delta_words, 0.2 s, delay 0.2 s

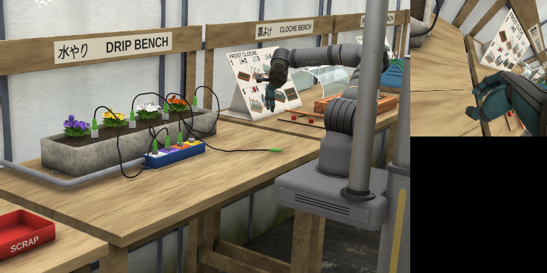R 253 459 2101, 5 100 0, -8 1 100, 24, tips 13 21 104, 20 58 105, 5 58 105. Base. Camera 580, 1 26 96, 100 -3 0

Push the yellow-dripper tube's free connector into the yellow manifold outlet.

R down 1 away 2 tipaway 0 close 1t500500500i500500500 B487518499
